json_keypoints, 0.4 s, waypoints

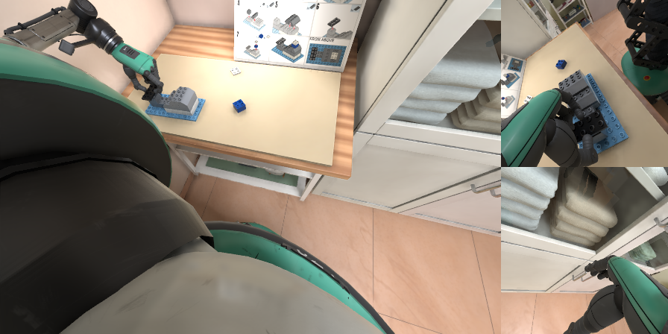R 527 -359 115, -1 0 -100, 99 -17 -1, 96, tips 15 -12 123, 21 106 124, 4 106 125, -13 107 122, -28 104 102. L 311 607 62, -11 0 -99, -36 93 4, 16, tips 18 -25 107, 18 -67 108, 6 -45 64, -10 -41 57, -22 -41 52. Base. Camera 112 39 465, 32 30 -90, 56 -82 -8
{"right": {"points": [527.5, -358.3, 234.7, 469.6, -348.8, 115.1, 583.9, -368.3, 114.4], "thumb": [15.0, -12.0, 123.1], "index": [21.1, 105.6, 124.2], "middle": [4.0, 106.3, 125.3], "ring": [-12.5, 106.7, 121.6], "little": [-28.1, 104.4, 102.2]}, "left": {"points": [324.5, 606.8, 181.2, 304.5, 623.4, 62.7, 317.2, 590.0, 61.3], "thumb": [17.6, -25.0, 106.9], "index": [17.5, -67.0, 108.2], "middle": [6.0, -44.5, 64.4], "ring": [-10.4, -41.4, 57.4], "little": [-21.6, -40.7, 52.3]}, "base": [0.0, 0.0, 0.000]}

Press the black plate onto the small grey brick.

{"right": {"thumb": [14.9, -12.0, 123.1]}, "left": {"points": [324.6, 605.6, 176.5, 306.7, 615.5, 57.8, 314.0, 596.4, 56.9], "thumb": [16.6, -28.0, 104.9], "index": [18.2, -62.7, 106.5], "middle": [6.1, -44.6, 64.4], "ring": [-10.6, -41.7, 57.2], "little": [-21.6, -41.7, 52.3]}, "base": [0.0, -0.1, 0.000]}
